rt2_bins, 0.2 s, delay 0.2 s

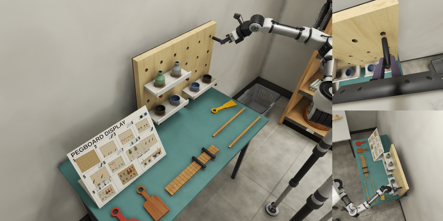R 782 -356 1145, 68 -20 -70, -29 -96 0, 17. Base. Camera 481 894 1801, 34 -63 -70, -88 -48 1

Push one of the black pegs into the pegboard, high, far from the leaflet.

0 131 127 128 128 128 128 255 128 128 128
